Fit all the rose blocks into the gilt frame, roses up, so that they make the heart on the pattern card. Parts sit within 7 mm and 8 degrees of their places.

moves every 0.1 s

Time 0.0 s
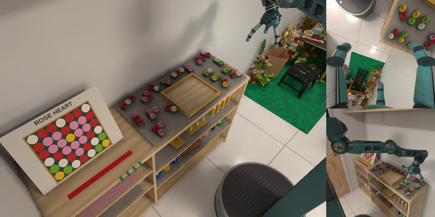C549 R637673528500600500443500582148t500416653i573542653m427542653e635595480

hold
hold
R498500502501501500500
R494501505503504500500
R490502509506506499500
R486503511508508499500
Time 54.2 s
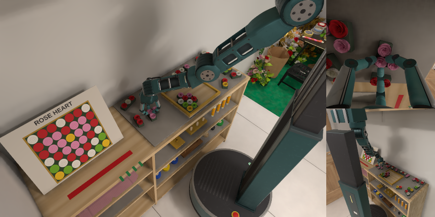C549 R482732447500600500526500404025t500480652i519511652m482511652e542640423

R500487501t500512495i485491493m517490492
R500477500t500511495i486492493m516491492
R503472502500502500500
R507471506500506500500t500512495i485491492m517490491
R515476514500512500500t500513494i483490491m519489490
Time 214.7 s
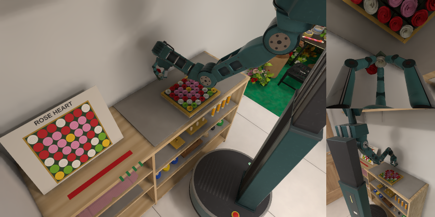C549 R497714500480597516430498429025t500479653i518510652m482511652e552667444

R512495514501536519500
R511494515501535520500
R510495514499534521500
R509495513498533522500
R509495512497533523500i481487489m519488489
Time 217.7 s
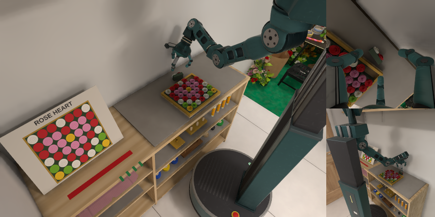C549 R521713523484598513556499583095t500444653i548528653m452528653e570660471

R498502507494507497500
R499501502498503498500
hold
R500500500
hold
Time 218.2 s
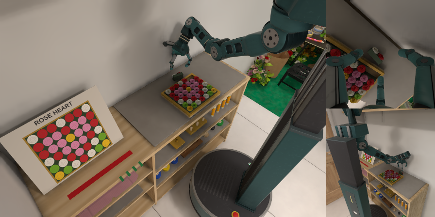C549 R521713525488599508562501579095t500444653i548528653m452528653e568655475

hold
R500504500e500503501
R500510500e500510501
R500514500e500514501
R500512500e500513501
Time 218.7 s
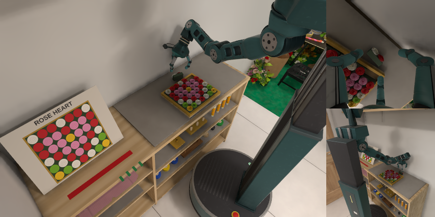C549 R521718525488599508562501579095t500444653i548528653m452528653e568658475

hold
hold
hold
hold
hold
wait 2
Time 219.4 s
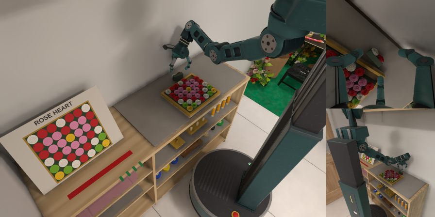C549 R521719525488599508562501579095t500444653i548528653m452528653e568660475

hold
R500504500
R500510500
R500518500
R500524500499500500500
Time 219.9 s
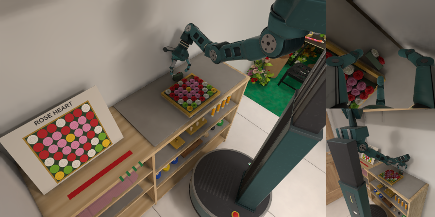C549 R521724525488599508562501579095t500444653i548528653m452528653e568660475

R500526500
R500523501
R500517500
R500511500
R500505500
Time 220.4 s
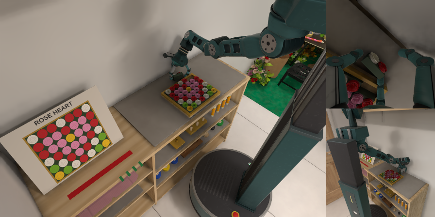C549 R521733525488599507562502579095t500444653i548528653m452528653e566655479

hold
hold
Rt500505500i495497500m504497500
Rt500511500i490494500m509495500
Rt500512500i490494500m510494500
Rt500503500i496498500m504498500
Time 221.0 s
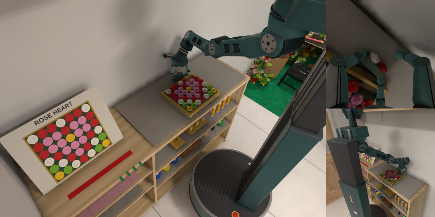C549 R521734525488599507561502579076t500454653i540523653m459524653e566654479

R500500500t500506499i492495499m509495499
Rt500510498i488493497m514492497
Rt500512498i487492497m515492497
Rt500499501i503502501m498501501
R500498500t500495501m493504502
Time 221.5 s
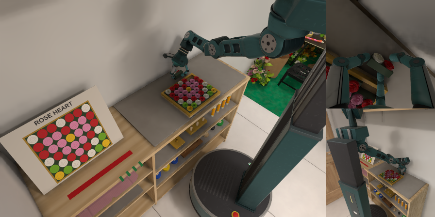C549 R521734525488599507562502579053t500463651i529517650m471517651e566655479

R500496500
R500497500
hold
hold
R507500503505500502500
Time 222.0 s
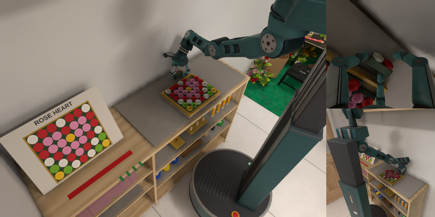C549 R521732525487599508562501579069t500457652i537522653m463521653e566655478

R515500506511500504500
R520500506513501505500
R521499507514501506500
R530500511521501508500
R541501514529501510500
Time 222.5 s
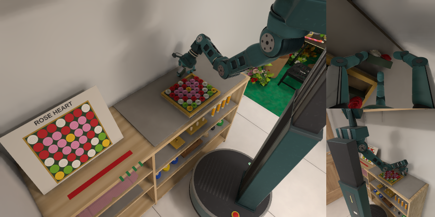C549 R533731531476590537563485576067t500457652i537522653m466520652e578673464

R550503516533502512500m494503500
R553500520537501515500
R553499521538501515500m499501500
R544499517533502512500
R532502512523502508500
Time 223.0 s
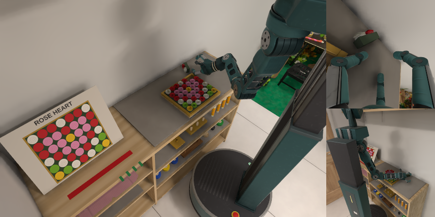C549 R557730542461545580572460557070t500457652i538522653m462522652e595686441

R516501508513501504500
R506501503
hold
hold
Rt500496500i503502500m497501500
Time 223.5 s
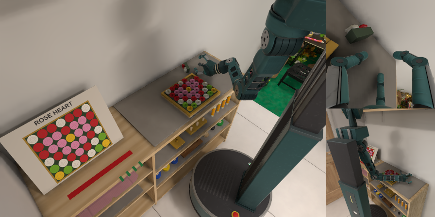C549 R560730543460539583573458554070t500457652i538522653m462522653e596687440

Rt500491500i508505500m493504500
Rt500491500m493504500
hold
hold
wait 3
R500499500
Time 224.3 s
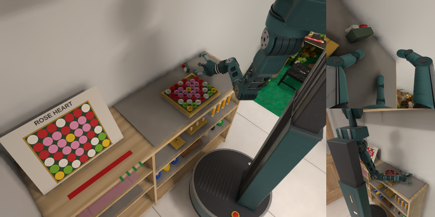C549 R560730543460539583573458554088t500448652i545526653m455526653e596687440

R500495500
R500490500
R500484500
R500481500
R500481500
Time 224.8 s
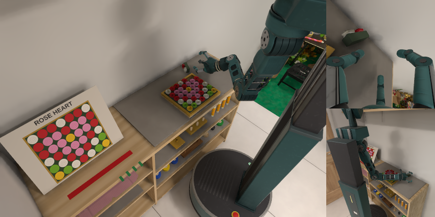C549 R560724543460539583573458554088t500448652i545526653m455526653e596687439

R500484500
R499489500
R499493500
R500497500
hold
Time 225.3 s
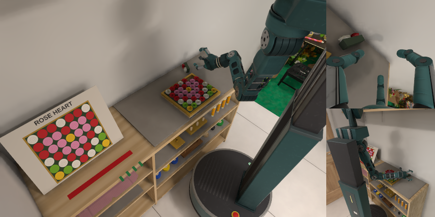C549 R560719543460539583573458554088t500448652i545526653m455526653e596687439

hold
hold
R500497500
R500491500e500492500
R500487500e500485500
R500487500e500484500
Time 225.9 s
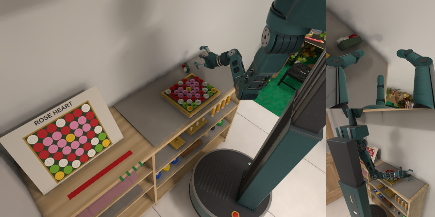C549 R560715543460539583573458554088t500448652i545526653m455526653e596684439

hold
R500498500
hold
hold
hold
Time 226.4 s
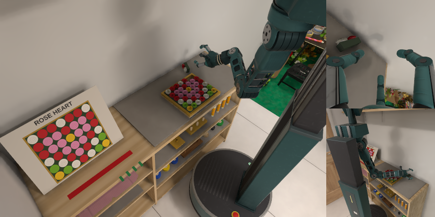C549 R560714543460539583573458554088t500448652i545526653m455526653e596682439

R499500500496501500500
R498500500491503501500
R497500500483505502500
R497501501475508503500
R496502501469511503500
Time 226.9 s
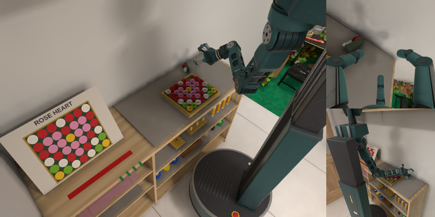C549 R559715543466560572579476557088t500448652i545526653m455526653e595681444

R495503501465514502500
R495504501464517500500
R495505501464519498500
R495506501466521496500
R494506501467521494500
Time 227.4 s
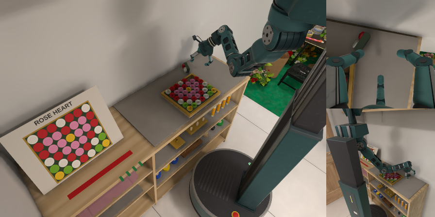C549 R557719542486594530594503533088t500448652i545526653m455526653e591671463

R495507501471520493500
R496506501476517492500
R497505500484512494500
R498502500491508496500
hold
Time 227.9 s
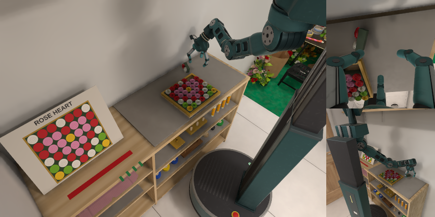C549 R555721542500600500600500509088t500448652i545526653m455526653e585657478

hold
hold
hold
hold
Rt500506500i495497500m505497500
Rt500511500i490494500m510494500
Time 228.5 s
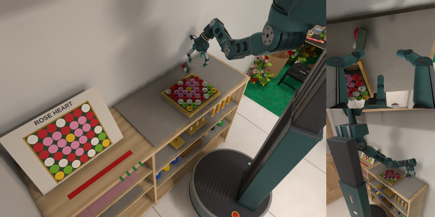C549 R555721542500600500600500509083t500450652i544525653m457525653e585657478

Rt500512500i490494500m510494500
Rt500512500i489494500m510494500
Rt500512500i489494500m511494500
Rt500512500i489494500m511494500
Rt500502500i498499500m502499500
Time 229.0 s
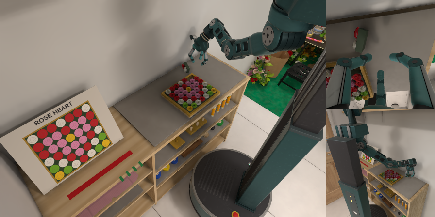C549 R555721542500600500600500509046t500469652i528516653m473516653e585657478

Rt500505499i493496498m506496498
Rt500502500i497499500m502499500
Rt500502499i497498499m503498499
Rt500505499i493496498m507496498
Rt500501500i499499500m501499500
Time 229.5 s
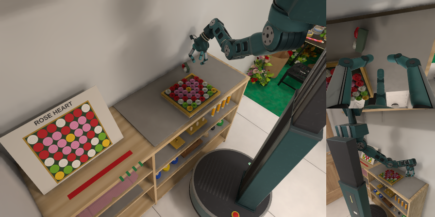C549 R555721542500600500600500509036t500473651i522513651m478513651e585657478

Rt500501500i498499500m502499500
Rt500505499i494497498m506497498
Rt500499500i500500501m499500500
Rt500503499i496497499m504498499
Rt500498501i504502502m496502502
hold
